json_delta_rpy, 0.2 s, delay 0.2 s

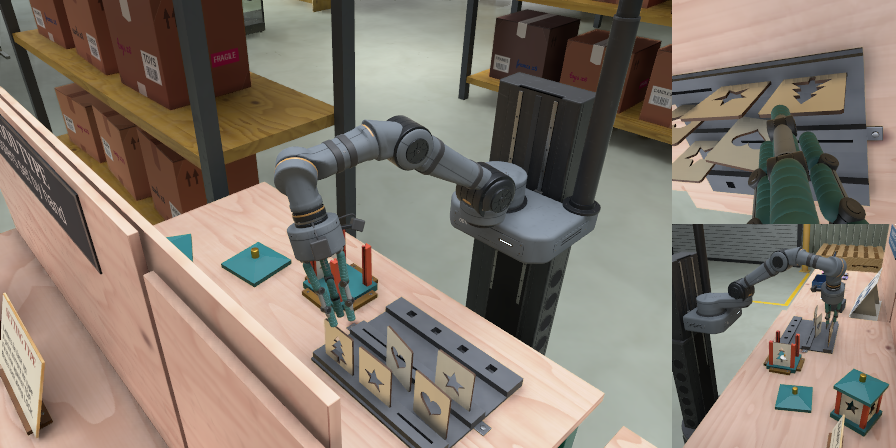R 657 72 155, -2 37 -93, 50 -80 -33, 26. Base. Camera 1196 726 914, -53 -65 -54, -76 64 -3

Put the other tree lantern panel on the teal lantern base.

{}
